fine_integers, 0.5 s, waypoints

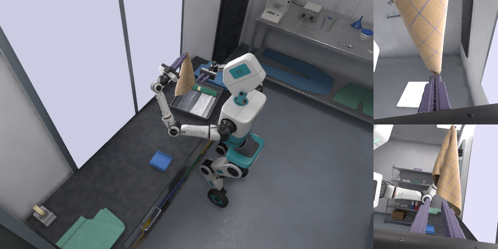R 429 -58 328, -10 97 20, 99 10 0, 27. L 451 138 658, -11 -90 42, 99 -12 0, 2. Base. Camera -290 1231 1639, 33 -53 -78, -81 -58 6
42929,-5842,32788,-9903,-10981,-12138,2718,45149,13757,65829,9536,8453,-14802,219,0,0,0

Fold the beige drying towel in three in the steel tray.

43065,-5089,33881,-8689,-9962,-12341,2718,42089,13076,69255,10923,7475,-16929,0,-6,0,0
